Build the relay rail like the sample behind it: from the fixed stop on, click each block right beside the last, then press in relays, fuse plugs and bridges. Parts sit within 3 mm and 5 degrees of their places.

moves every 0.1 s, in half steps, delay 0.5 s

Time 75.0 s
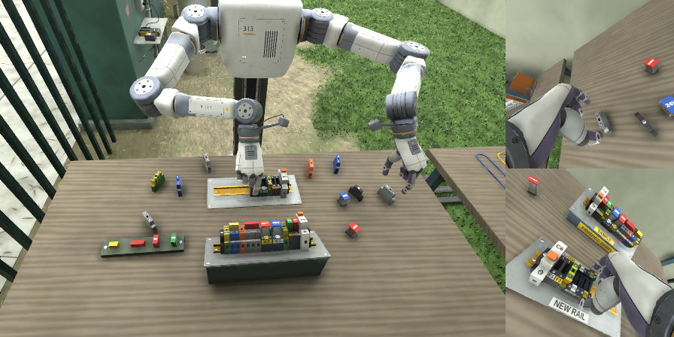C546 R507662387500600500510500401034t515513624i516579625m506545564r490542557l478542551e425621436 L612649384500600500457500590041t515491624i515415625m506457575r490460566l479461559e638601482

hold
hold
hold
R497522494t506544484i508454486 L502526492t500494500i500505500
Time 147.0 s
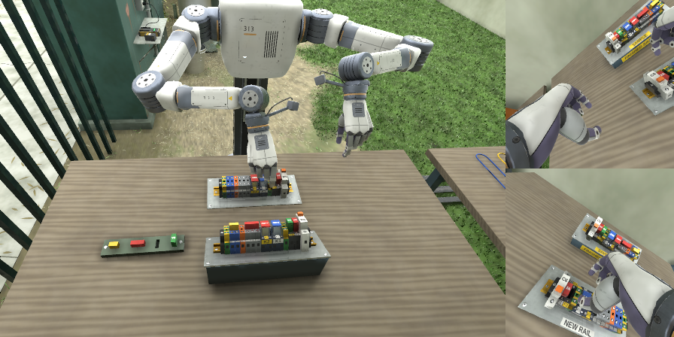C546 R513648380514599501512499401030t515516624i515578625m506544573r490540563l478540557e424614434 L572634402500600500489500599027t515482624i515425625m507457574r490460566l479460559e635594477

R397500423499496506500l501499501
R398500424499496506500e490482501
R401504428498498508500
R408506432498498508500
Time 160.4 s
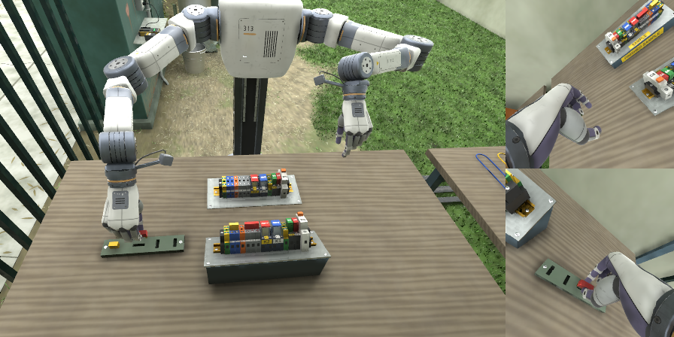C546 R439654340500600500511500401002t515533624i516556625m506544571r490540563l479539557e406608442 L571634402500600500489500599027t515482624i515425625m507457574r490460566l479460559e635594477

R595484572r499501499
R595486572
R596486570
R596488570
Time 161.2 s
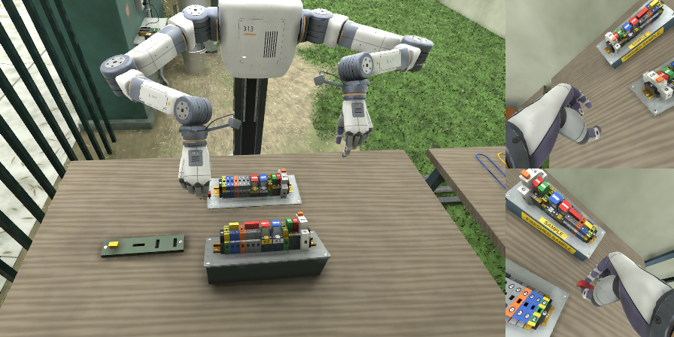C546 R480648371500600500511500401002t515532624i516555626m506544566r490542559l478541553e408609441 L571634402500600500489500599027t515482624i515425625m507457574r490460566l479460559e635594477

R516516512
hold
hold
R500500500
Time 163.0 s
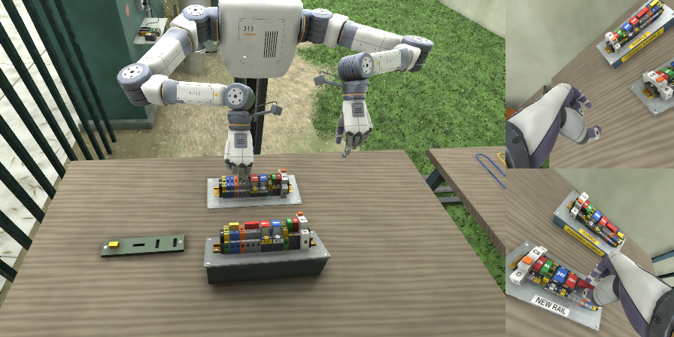C546 R500651385500600502506502400002t515532624i516555626m506544566r490542559l478541553e419611436 L571634402500600500489500599027t515482624i515425625m507457574r490460566l479460559e635594477

R500516500i501491497r500501498
R500516500m500501498l500501499
hold
hold
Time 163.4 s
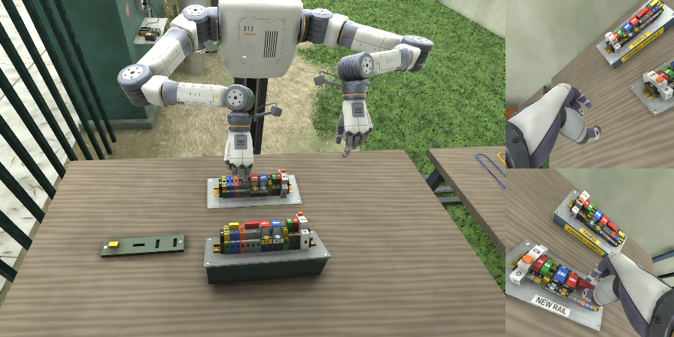C546 R500652385500600502507502400002t515533624i516555626m506544566r490542559l478541553e419612436 L571634402500600500489500599027t515482624i515425625m507457574r490460566l479460559e635594477

hold
R500504500t501507498i501494498m500500499l500500499
R500500500t500502499i500498499m500500499l500500499
Rt500499500i500501500m500500501l500500501
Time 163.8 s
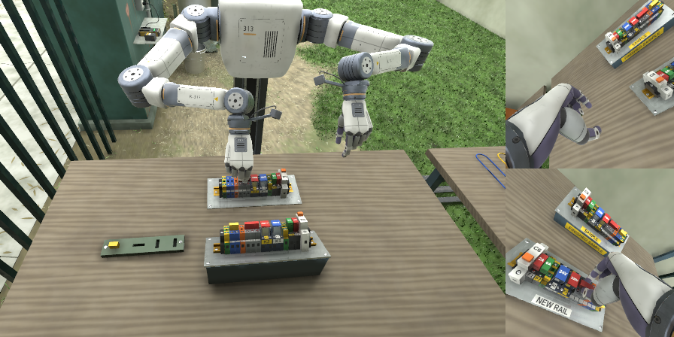C546 R500654385500600501507501400002t515533624i516555626m506545564r490542557l478541552e419613436 L571634402500600500489500599027t515482624i515425625m507457574r490460566l479460559e635594477

R500498500t500497500i500503500m500500501l500500501
Rt500495500i499505500
R498494499t501487500i499517499m500498503r500499502l501498502
R493474496t500491500i499514500m500500504r500498506l500499503
R481454489t500496500m500499507l501498505
R449462468i500502500l500500503
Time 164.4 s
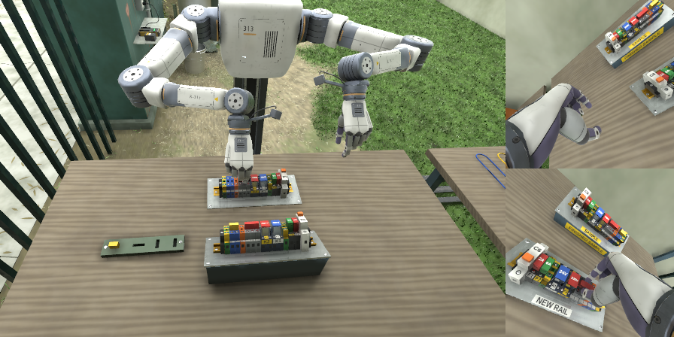C546 R500654385500600502507502400005t515531624i516556626m506545564r490542557l478542552e419613436 L571634402500600500489500599027t515482624i515425625m507457574r490460566l479460559e635594477

R416486446500498500500m500501503r500500502l501500503e447482522
R395504434t500501500m500500502r500500502e441488530
R392508432m500500502r500500502e444492532
R393510433498498499500m500499503r500500502l500500501e452496530
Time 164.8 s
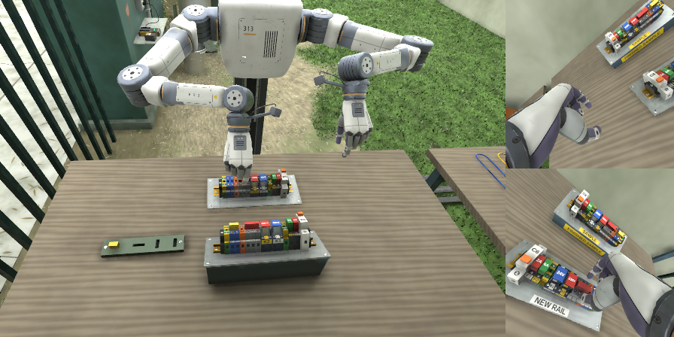C546 R497648384500600501507501400021t515521624i515571625m506544570r490540562l478540556e418611436 L571634402500600500489500599027t515482624i515425625m507457574r490460566l479460559e635594477

R395508434m500500502r500500502e463496524
R393508433m500500501l500499501e473496519
R393508433499498502500e480494514
R393510433
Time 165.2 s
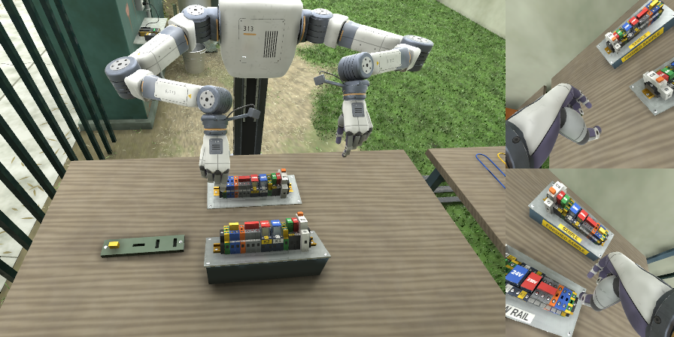C546 R479648372500600502508502400020t515522624i515571625m506544572r490540564l478540558e407608441 L571634402500600500489500599027t515482624i515425625m507457574r490460566l479460559e635594477

R394510431498498499500l501500501
R396510432
R395510434497498501500
R400508437
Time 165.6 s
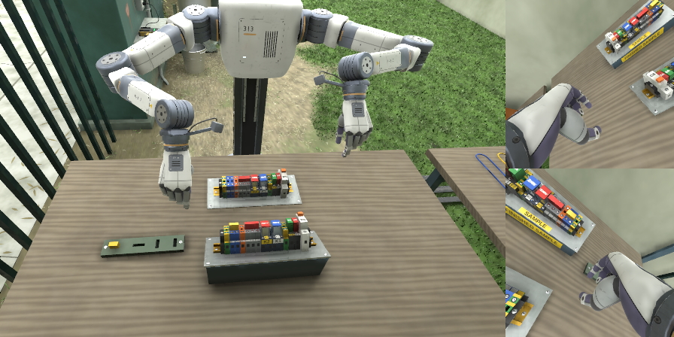C546 R457650358500600501509502400020t515523624i515571625m506544574r490540566l478540559e401607445 L571634402500600500489500599027t515482624i515425625m507457574r490460566l479460559e635594477

R407508441
R431506455
R457504470
R481500484497498501500
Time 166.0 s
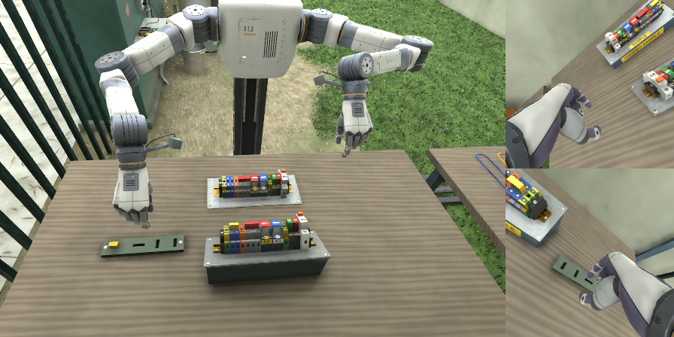C546 R432652342500600501511501401020t515523624i515571625m506544574r490540566l479539560e402607445 L571634402500600500489500599027t515482624i515425625m507457574r490460566l479460559e635594477

R494498494
hold
hold
hold
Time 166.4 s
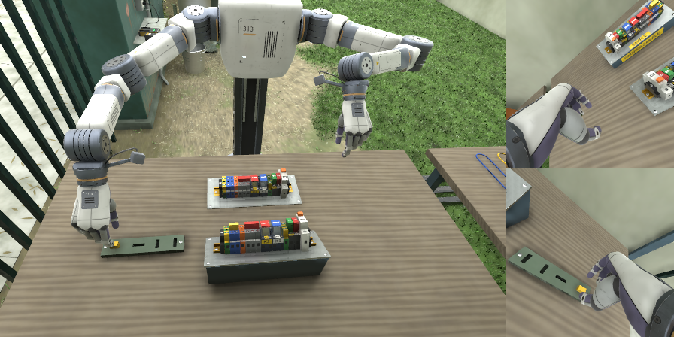C546 R419653334500600501511501401020t515523624i515571625m506544574r490540566l479539560e410606440 L571634402500600500489500599027t515482624i515425625m507457574r490460566l479460559e635594477

R500520504502502501500t500505500i500496500
R499540506
R498548503t500505500i500496500
R500542500t500505500i500496500
R500534500t500504500i500496500
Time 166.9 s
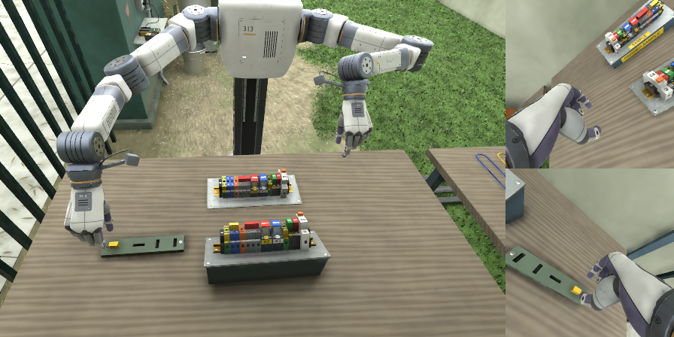C546 R418653333500600499512499401020t515523624i515571625m506544574r490540566l479539560e410606439 L571634402500600500489500599027t515482624i515425625m507457574r490460566l479460559e635594477

R500522500t500504500i500496500
Rt500504500i500495500
Rt500504500i500495500
R500500500t499505500i500495500
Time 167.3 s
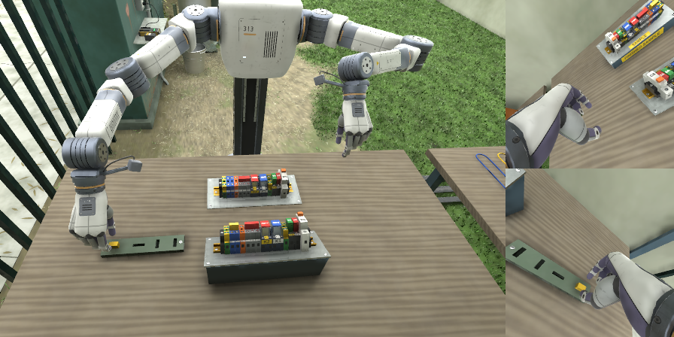C546 R418660334500600500511500401013t515528624i515567625m506544574r490540566l479539560e411610440 L571634402500600500489500599027t515482624i515425625m507457574r490460566l479460559e635594477

Rt500505500i501495500
Rt500501500i501495500
Rt500503499i500497499
R500496500t501508497i501493497m500500498r500500498l500500498
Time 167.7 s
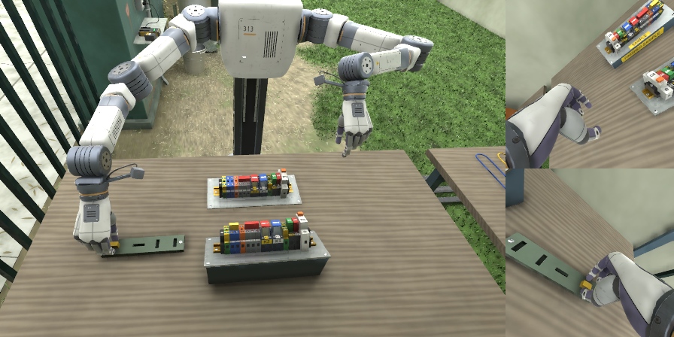C546 R418664334500600500511500401005t515533625i516562625m506544574r490540566l479539560e411611440 L571634402500600500489500599027t515482624i515425625m507457574r490460566l479460559e635594477

R500472500t501511496i501492496m500500497r500500497e491478499
R503446502t501509497i501493497l501500497e485470503
R521448515i501493498m500500497r500500497
R545468534t500507498m500500497r500500497l501500498
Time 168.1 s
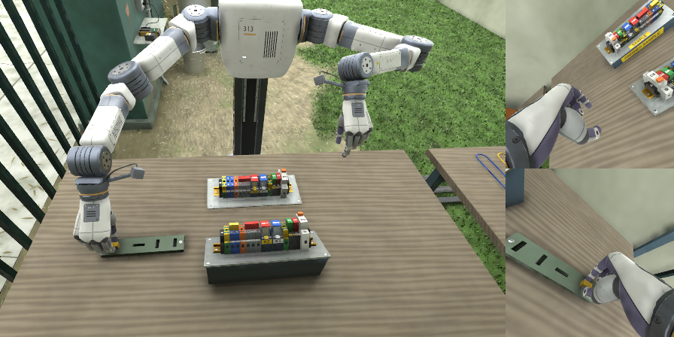C546 R418664334500600500511500401002t515534625i516558626m506544574r490540566l479539560e411611440 L571634402500600500489500599027t515482624i515425625m507457574r490460566l479460559e635594477

R572482551m500500497l500500498
R590484564i501493498m500500497r500500497l500500498
R600486570t501506498m500500497l500500498
R602486571i501494498m500500497r500501498l500501498
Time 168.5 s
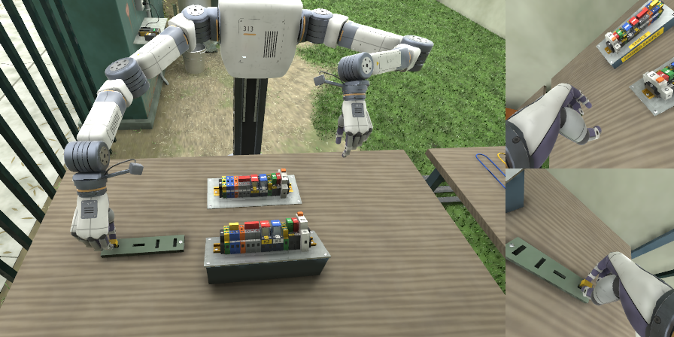C546 R419657334500600500511500401000t515536624i516558625m506544571r490540564l479540557e408607441 L571634402500600500489500599027t515482624i515425625m507457574r490460566l479460559e635594477

R604486572e489492507
R604486572
R602484571r500501499
R600486570
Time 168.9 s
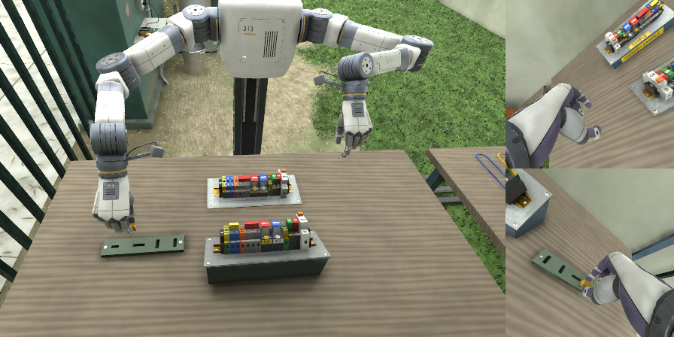C546 R434653346499600500511500401001t515536624i516558625m507544568r490540560l479540555e400608447 L571634402500600500489500599027t515482624i515425625m507457574r490460566l479460559e635594477

R602486571
R604486572
R597488568e537498473
R591494563
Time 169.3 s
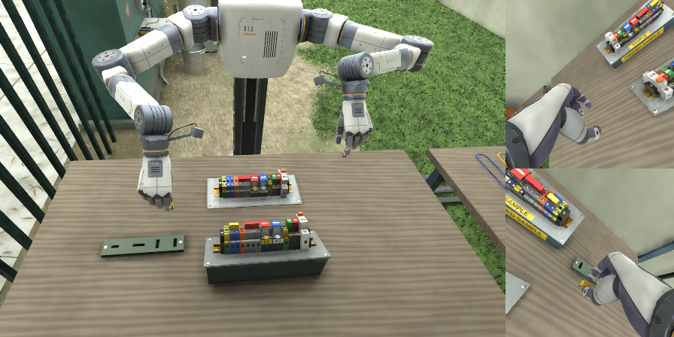C546 R456650361499600500511500401001t515535624i516558625m507544565r490541559l479541553e398607448 L571634402500600500489500599027t515482624i515425625m507457574r490460566l479460559e635594477

R568506547
R545516531
R518514513
hold
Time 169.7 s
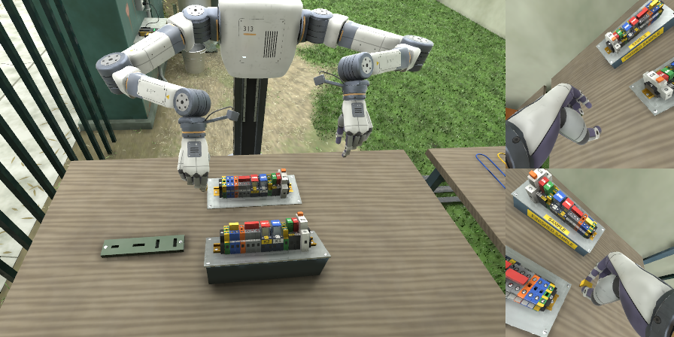C546 R477647376500600500511500401001t515535624i516558625m507544565r490542558l479541553e404608443 L571634402500600500489500599027t515482624i515425625m507457574r490460566l479460559e635594477

R500502500
hold
hold
hold
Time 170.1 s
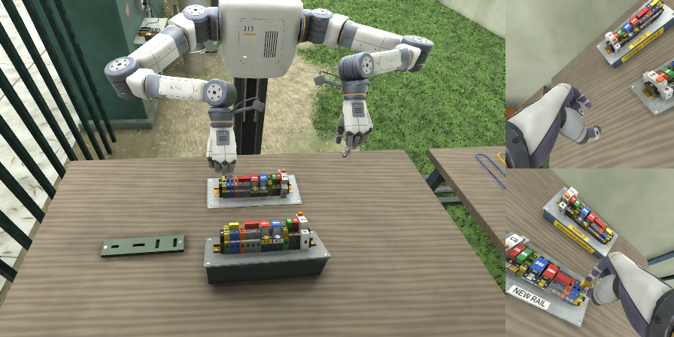C546 R490648385499600500511500401001t515535624i516558625m507544565r490542558l479541553e410610440 L572634402500600500489500599027t515482624i515425625m507457574r490460566l479460559e635594477

hold
R499500502497506498500
R498502503494510499500
R498506503496508500500
R499510502
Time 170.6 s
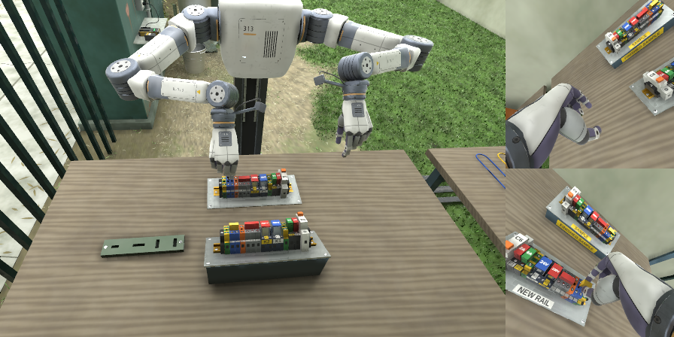C546 R490649385500600500511500401001t515535624i516558625m507544565r490542558l479541553e410610440 L571634402500600500489500599027t515482624i515425625m507457574r490460566l479460559e635594477

R500512500
R500512500
hold
hold
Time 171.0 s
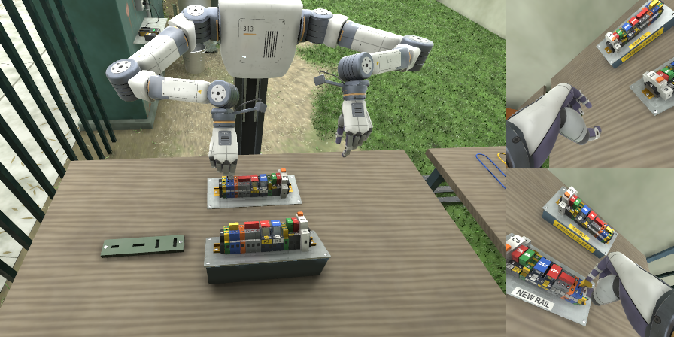C546 R489650385500600497506497400001t515535624i516558625m507544565r490542558l479541553e410611440 L571634402500600500489500599027t515482624i515425625m507457574r490460566l479460559e635594477

hold
R500506500t501509498i501492498
R500514500m500500499r499501499l500501499
R500516500m500501498
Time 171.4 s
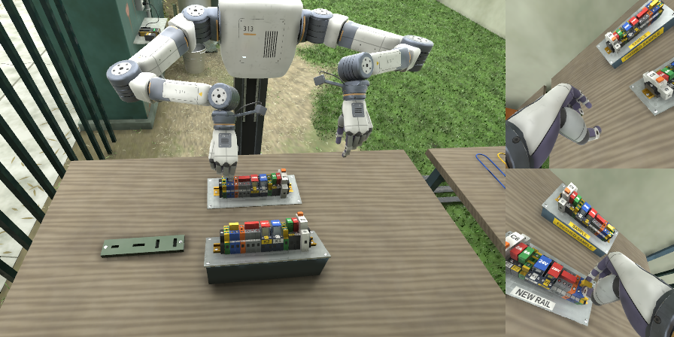C546 R489652385500600497506497400001t515535624i516558625m507544565r490542558l479541553e410612441 L571634402500600500489500599027t515482624i515425625m507457574r490460566l479460559e635594477

R500514500i501491497r500501498l500501498
hold
hold
hold
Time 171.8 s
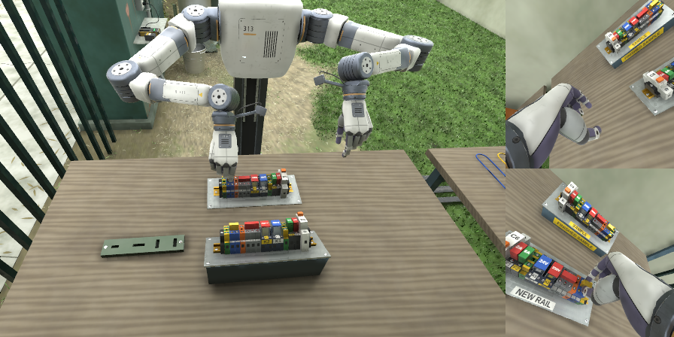C546 R489653385500600498506498400000t515536624i516558626m507544565r490542558l478541553e410612441 L571634402500600500489500599027t515482624i515425625m507457574r490460566l479460559e635594477

Rt501507498i501494498
R500500500t500502499i500498499
Rt500499500i500501500
R500498500t500497500i500503500
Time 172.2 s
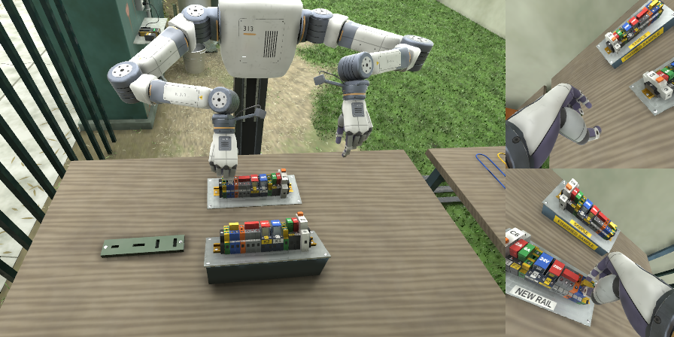C546 R489654385500600497506497400001t515536624i516558625m507545564r490543556l478542551e410613441 L571634402500600500489500599027t515482624i515425625m507457574r490460566l479460559e635594477

Rt500495500i499505500
R500492500t500483500i499517500m500499505r500500503l500498504
R495468501t500484500i499516500m500500504r500499504l500499503
R482440503m500499507r500500505l501498506e486466501
R447426508502498501500m500500506r500498505
R411426513r499500503l500500503
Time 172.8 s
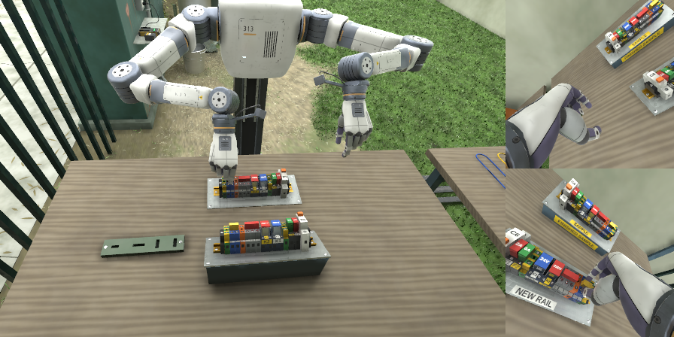C546 R489654385500600498506497400005t515533625i516561625m507545564r490543556l478542551e410613441 L571634402500600500489500599027t515482624i515425625m507457574r490460566l479460559e635594477

R392430518503496499500m499500503l500500502
R397436518503496499500r500500502l500500502
R421452512504498500500m500499501r500499503
R449468507
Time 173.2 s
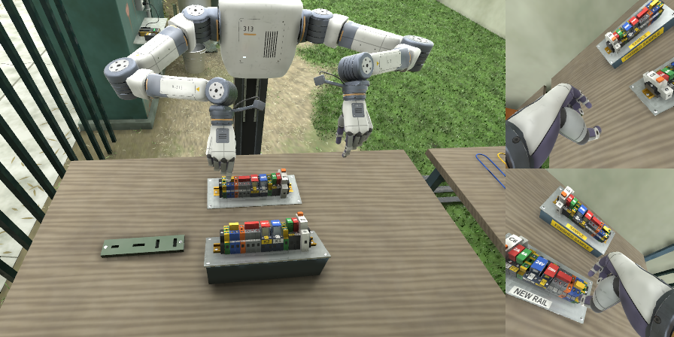C546 R485644386500600498507498400028t515517625i515577625m507544571r490542562l479539557e405607442 L572634402500600500489500599027t515482624i515425625m507457574r490460566l479460559e635594477

R477484503
R493494500
hold
hold
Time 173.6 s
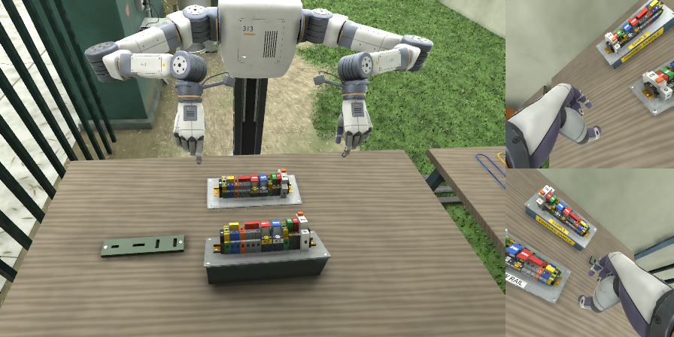C546 R463630390500600500509500400029t515517624i515577625m506544574r490541565l479539559e391601454 L571633402500600500489500599027t515482624i515425625m507457574r490460566l479460559e635594477

hold
hold
hold
hold
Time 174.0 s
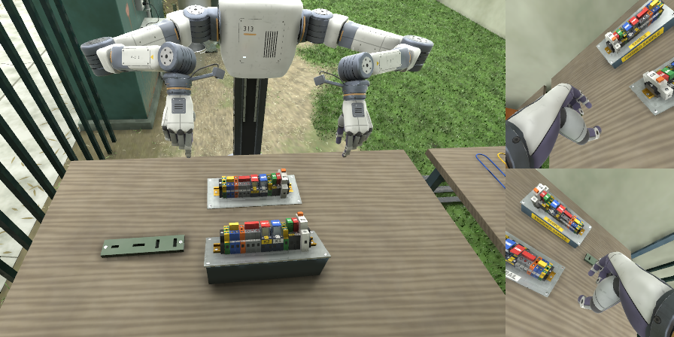C546 R461628390500600500509500400029t515517624i515577625m506543574r490540566l479539559e389600456 L571634402500600500489500599027t515482624i515425625m507457574r490460566l479460559e635594477

hold
hold
hold
hold
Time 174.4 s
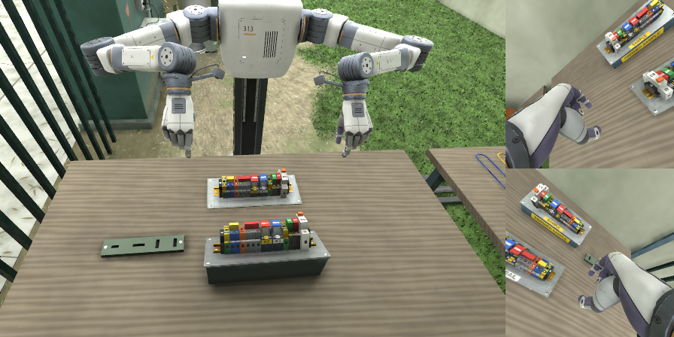C546 R461629390500600500509500400029t515517624i515577625m506543574r490540566l479539559e389600456 L571634402500600500489500599027t515482624i515425625m507457574r490460566l479460559e635594477

hold
hold
hold
hold
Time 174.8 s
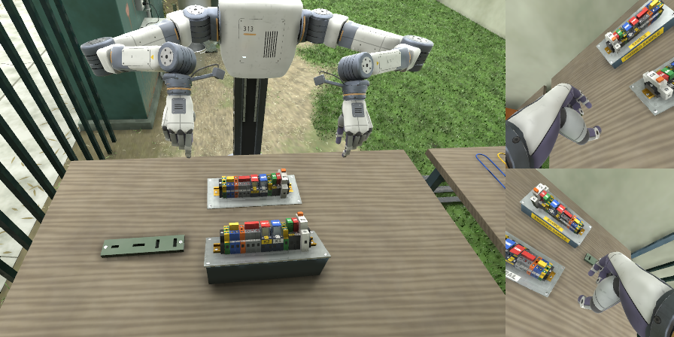C546 R461629390500600500509500400029t515517624i515577625m506543574r490540566l479539559e389600455 L571634402500600500489500599027t515482624i515425625m507457574r490460566l479460559e635594477

done
